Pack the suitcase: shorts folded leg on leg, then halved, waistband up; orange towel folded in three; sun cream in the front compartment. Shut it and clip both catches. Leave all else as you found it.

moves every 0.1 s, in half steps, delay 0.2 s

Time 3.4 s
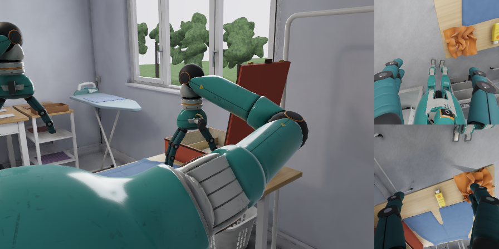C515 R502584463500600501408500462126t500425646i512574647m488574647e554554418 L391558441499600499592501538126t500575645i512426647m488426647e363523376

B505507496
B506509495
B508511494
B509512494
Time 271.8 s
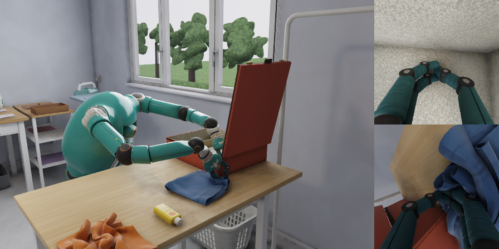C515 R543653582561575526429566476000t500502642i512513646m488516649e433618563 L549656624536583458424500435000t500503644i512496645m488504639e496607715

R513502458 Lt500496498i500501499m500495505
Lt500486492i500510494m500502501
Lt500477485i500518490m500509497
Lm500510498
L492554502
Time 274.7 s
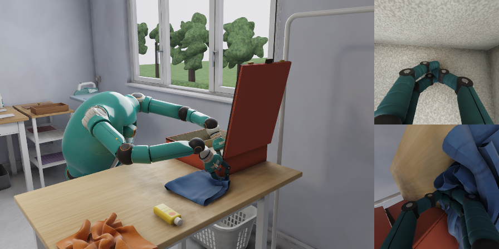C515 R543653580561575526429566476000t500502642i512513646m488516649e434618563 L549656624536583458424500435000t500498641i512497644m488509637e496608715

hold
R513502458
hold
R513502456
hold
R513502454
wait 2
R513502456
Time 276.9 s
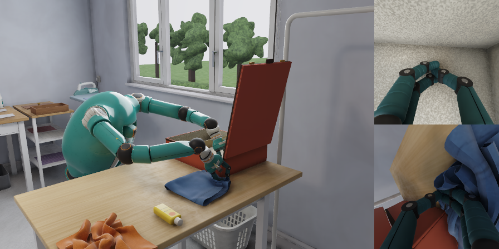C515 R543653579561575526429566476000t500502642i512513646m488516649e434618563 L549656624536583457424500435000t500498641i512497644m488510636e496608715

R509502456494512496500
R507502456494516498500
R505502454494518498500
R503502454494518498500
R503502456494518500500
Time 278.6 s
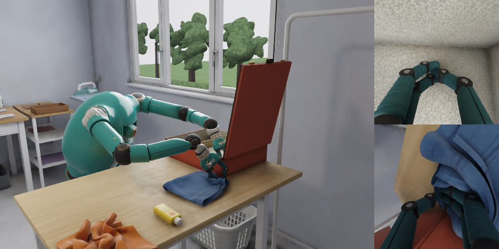C515 R540653578563577504422563500000t500502642i512513646m488516649e431617560 L549656624536583457424499435000t500498641i512497644m488510636e496608715

R497502458494518502500
R495502460494518502500
R495502460494520502500
R495502460496520502500
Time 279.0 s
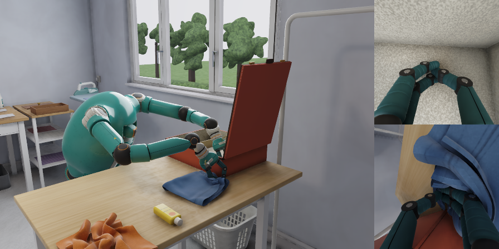C515 R538653578562579499422562508000t500502642i512513646m488516649e431617560 L549656624536583457424499435000t500498641i512497644m488510636e496608715

R495502460496518504500
R495502462494518504500
R495502462494518502500
R497502460496514500500
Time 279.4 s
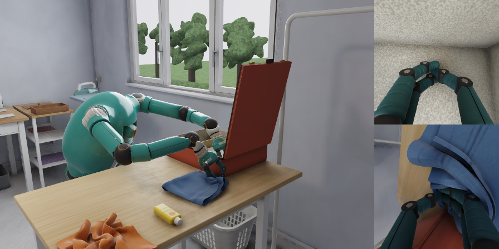C515 R537653578560580493422560515000t500502642i512513646m488516649e432617561 L549656624536583457424499435000t500498641i512497644m488510636e496608715

hold
R499502460
hold
hold
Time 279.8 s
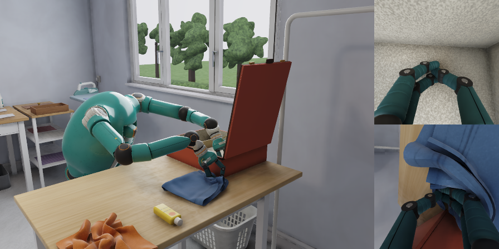C515 R537653578560580492422560518000t500502642i512513646m488516649e432618561 L549656624536583457424499435000t500498641i512497644m488510636e496608715

hold
R499502458
hold
hold
R499502456494508502500
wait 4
R499502454
hold
R497502452
hold
R499502452
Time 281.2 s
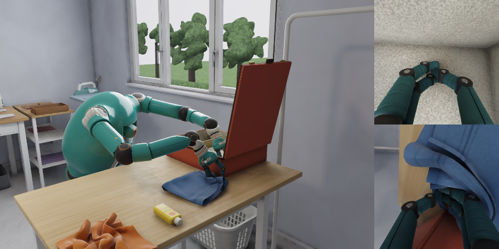C515 R537653578559580492422560519000t500502642i512513646m488516649e432618561 L549656624536583457424499435000t500498641i512497644m488510636e496608715

R498502450
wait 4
R496502450
R496502448
hold
R498502446
hold
hold
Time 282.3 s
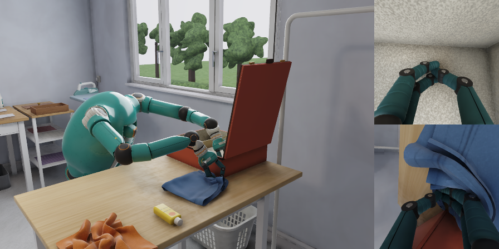C515 R537653578559580492422560519000t500502642i512513646m488516649e432618561 L549656624536583457424499435000t500498641i512497644m488510636e496608715

R496502446
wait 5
R496502444
hold
R496502442
hold
hold
hold
hold
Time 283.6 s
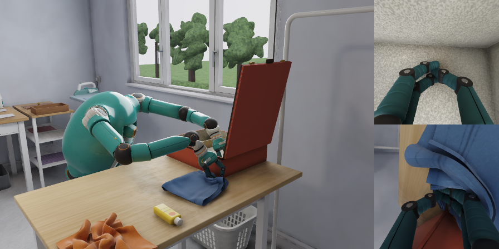C515 R537653577559580493422560519000t500502642i512514646m488516649e431617561 L549656624536583457424499435000t500498641i512497644m488510636e496608715

R496502442
hold
R496502440
hold
R496502440
R496502440
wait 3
R496502444
R496502448
R499502452
R499502456
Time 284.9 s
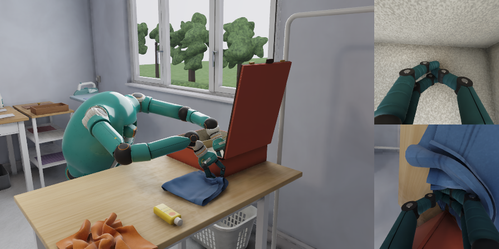C515 R537653577559580492422560519000t500502642i512514646m488516649e431617561 L549656623536583457424499435000t500498641i512497644m488510636e496608715

R499500460m500470486
R499500462
R499502466
R501500468
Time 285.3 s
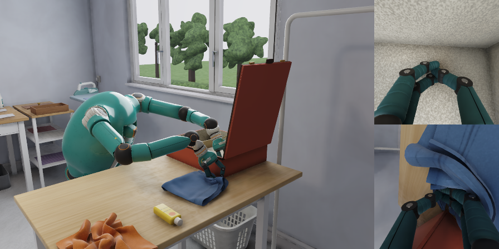C515 R537653577559580491422560519000t500502642i512514646m488516649e432617561 L549656623536583457424499435000t500498641i512497644m488510636e496608715

R501500472
R501500474
R501500474496504500500
hold
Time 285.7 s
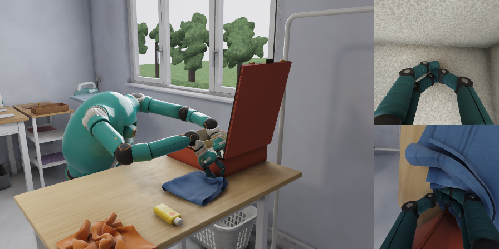C515 R537653578559580490422560519000t500502642i512514646m488515649e432617561 L549656623536583457424499435000t500498641i512497644m488510636e496608715

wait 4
R501498476
R503496478498504498500
R503492480500504496500
R503490484500504496500
R504490486500504496500
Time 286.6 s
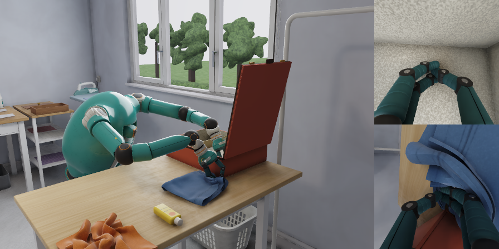C515 R537652578560579491423561519000t500502642i512514646m488515649e432618561 L549656623536583457424499435000t500498641i512497644m488510636e496608715

R504488486502504496500
R504488488502502496500
R504488490502502496500
R504488492
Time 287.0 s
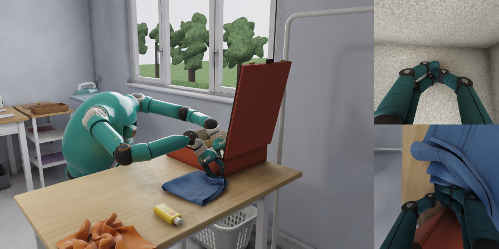C515 R537651579562578492424562521000t500503642i512514646m488515649e431618561 L549656623536583457424500435000t500498641i512497644m488510636e496608715

R506488492502504496500
R506486494502502494500
R504486496502502494500
R506486496502502496500
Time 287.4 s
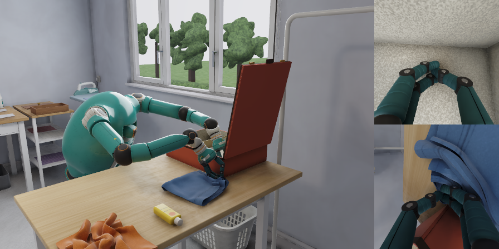C515 R537649580563577493426563522000t500503642i512514646m488515649e431618560 L549656623536583457424500435000t500498641i512497644m488510636e496608715

R506486496502502496500t500519487
R506484498504502494500
R506484498504502494500
R506484500
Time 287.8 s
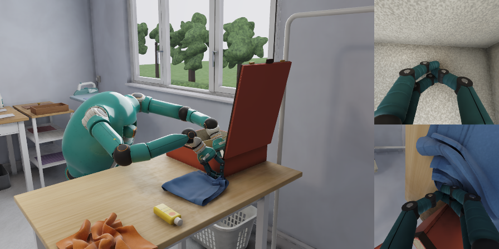C515 R537648581566575495428565524000t500504642i512514646m488515649e430618560 L549656623536583457424500435000t500498641i512497644m488510636e496608715

R506484500
R504492500i500480491m500481490
hold
hold
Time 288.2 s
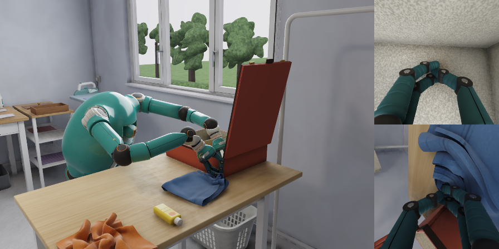C515 R537645583567574495429566525000t500506641i512515646m488505645e431618560 L549656623536583457424500435000t500498641i512497644m488510636e496608715

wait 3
R506498494
R504496494
R504494494
hold
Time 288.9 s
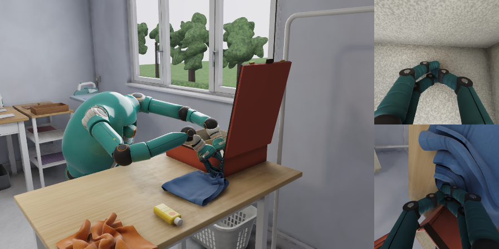C515 R537645583567574495429566525000t500506641i512515646m488505645e431618560 L549656623536583457424500435000t500498641i512497644m488510636e496608715

R504494492
R504494492
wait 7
R504494492
R504492490
hold
R504492490
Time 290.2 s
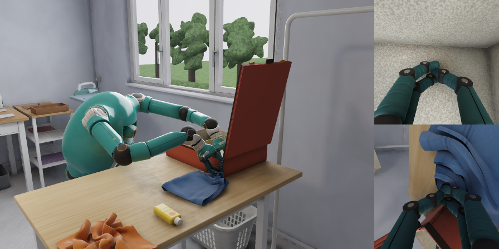C515 R537644582567574495429565525000t500506640i512515646m488505645e431617560 L549656623536583457424500435000t500498641i512497644m488510636e496608715

R504490490
R504490488
hold
hold
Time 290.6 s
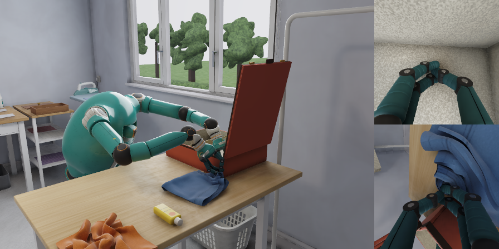C515 R537644582567575496428565525000t500506640i512515646m488505645e431617560 L549656623536583457424500435000t500498641i512497644m488510636e496608715

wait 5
R504490490
hold
R502488488i500479490
R502488486
R504488486
R504488486
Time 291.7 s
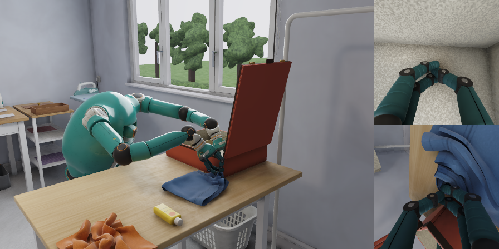C515 R537644582567575496428565525000t500507640i512515647m488505645e430617560 L549656623536583457424500435000t500498641i512497644m488510636e496608715

hold
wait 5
R502488488
R502486486
hold
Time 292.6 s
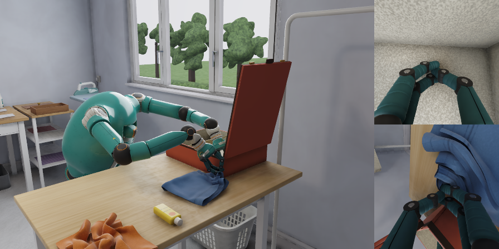C515 R537643582566575496428565525000t500507640i512515647m488505645e430617560 L549656623536583457424500435000t500498641i512497644m488510636e496608715

R504486486
R503486484
R503484484
hold
hold
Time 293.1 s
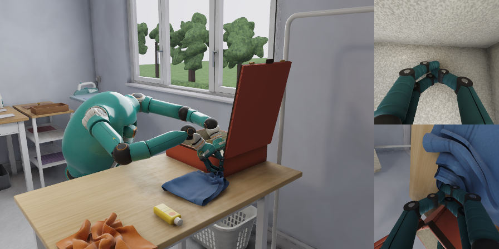C515 R537643581566575496428565525000t500508640i512516647m488505645e430616560 L549656623536583457424499435000t500498641i512497644m488510636e496608715

Ri500485493m500481490
hold
hold
Rt500512490
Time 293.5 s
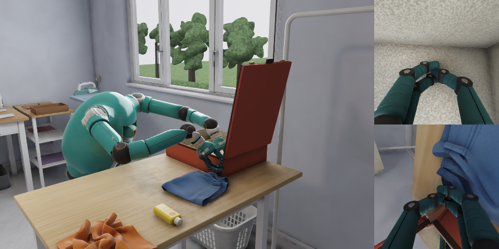C515 R537641580567574495429566525000t500508640i512508644m488505645e430615559 L549656623536583458424500435000t500498641i512497644m488510636e496608715

hold
hold
R502504498502502506500t500511492i500488494m500483491
R500504498504504510500t500495500i500501499m500499498
R500504496508506516500t500473505i500520503m500522502
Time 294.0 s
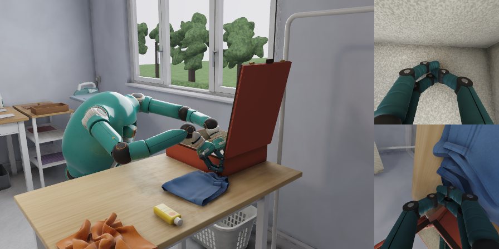C515 R537641580565576495428564526000t500506639i512508644m488504645e431615559 L549656623536583458424500435000t500498641i512497644m488510636e496608715

R498506494511508520500t500461506i500528503m500530503
R498506494511508522500t500459505i500526502
R498508496509508522500t500475501i500516500m500520500
R498506496509508522500
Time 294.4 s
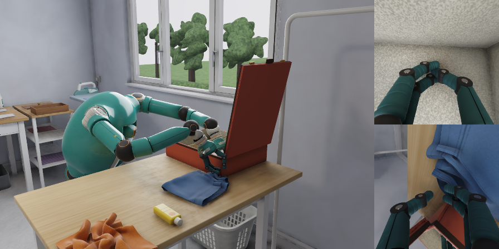C515 R535641579553585497421551535048t500467645i512534647m488531648e435613561 L549656623536583458424500435000t500498641i512497644m488510636e496608715

R498506496511508522500i500503500m500506499
R498506494511510522500m500502500
R498506496511508522500t500500501m500499500
R500506494509508520500m500499500
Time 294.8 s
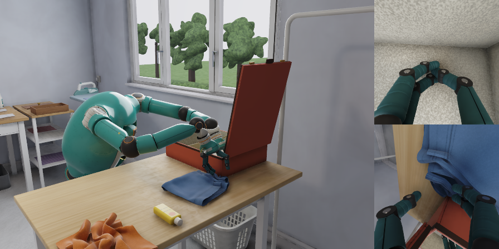C515 R534642578539592501417535544061t500460645i512538647m488539647e440609565 L549656623536583458424500435000t500498641i512497644m488510636e496608715

R500506496507506518500
R500506496506504514500
R502506496504504510500
hold
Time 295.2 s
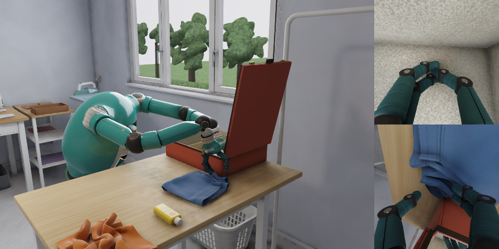C515 R532643578529596505415523548060t500460646i512538647m488538647e444606569 L549656623536583458424500435000t500498641i512497644m488510636e496608715

hold
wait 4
R506506498
hold
hold
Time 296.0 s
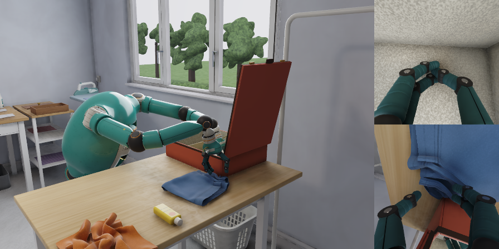C515 R532643578527596505416521549060t500460646i512538647m488538647e445606570 L549656623536583458424500435000t500498641i512497644m488510636e496608715

hold
R494500500500502502500t500505500i500495500m500495500
R482496505498504504500
R472496507498506504500t500505500i500495500m500495500
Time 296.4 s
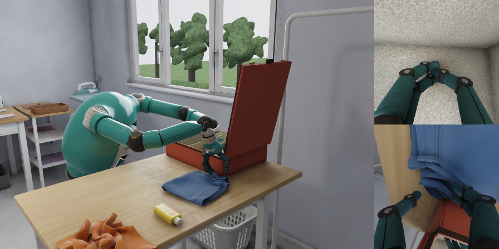C515 R531643578527596505416521550056t500463646i512536647m488536647e445606569 L549656623536583457424500435000t500498641i512497644m488510636e496608715

R464496509496508506500t500501500i500499500m500499500
R460494509496508506500t500508498i500494499m500494499
R460498511496508508500t500503500i500497500m500497500
R462500511496510508500t500508499i500494499m500494499
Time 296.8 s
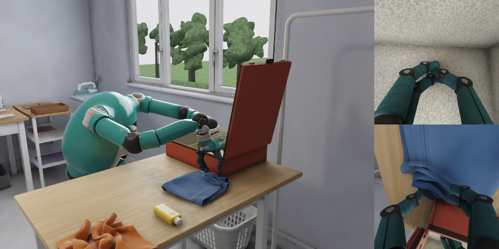C515 R522641580523597500418520554045t500469645i512531646m488531646e440607565 L549656623536583457424500435000t500498641i512497644m488510636e496608715

R462500513496508508500t500499500i500500501m500501500
R462502513496508506500t500498500i500501500m500501500
R464504513498508506500
R464506513498506506500
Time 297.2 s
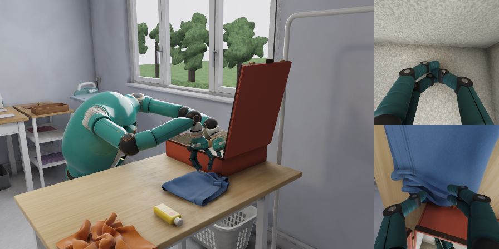C515 R514640583520598496421518558043t500470645i512530647m488530646e437607562 L549656623536583457424500435000t500498641i512497644m488510636e496608715

R464508515498506504500e481488483
R465510517496506504500e481486483
R464512515496504504500e482488485
R464518515498504504500e482488485
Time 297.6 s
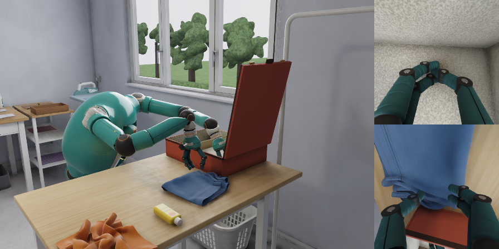C515 R505641587517598492424518562045t500468645i512531646m488530646e433606559 L549656623536583457424500435000t500498641i512497644m488510636e496608715

R466518515498504504500e486492488
R470518515498504504500
R474518515498504504500
R482516511
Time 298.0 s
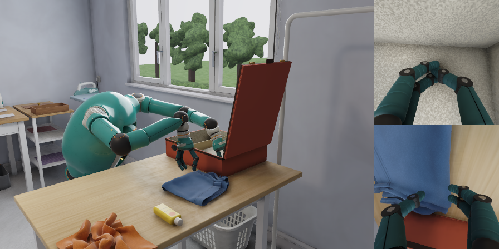C515 R496645591514598489425518564045t500468645i512531646m488530646e429605556 L549656623536583457424500435000t500498641i512497644m488510636e496608715

R488512506500502502500
hold
R502504500
hold
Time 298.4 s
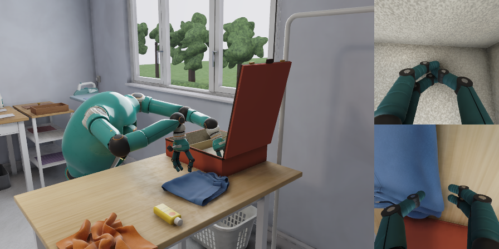C515 R494646592513598489426517565045t500468645i512531646m488530646e428606555 L549656623536583458424500435000t500498641i512497644m488510636e496608715

hold
hold
hold
R504502500
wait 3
R504508498
R506514496
R508522494
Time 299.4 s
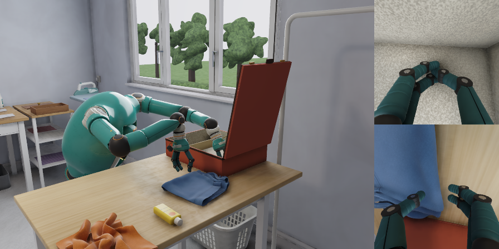C515 R494647592513599489426517565045t500468645i512531646m488530646e428606555 L549656623536583458424500435000t500498641i512497644m488510636e496608715

R508528494
R506528494
R506524494
R506518494
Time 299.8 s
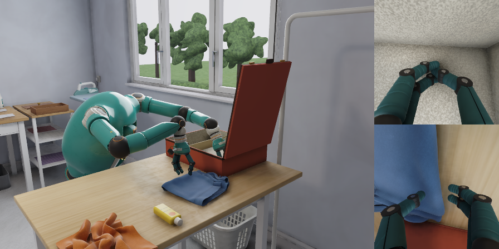C515 R494652591513599489426517565045t500468645i512531646m488530646e428608555 L549656623536583458424500435000t500498641i512497644m488510636e496608715

R506512496
hold
hold
hold
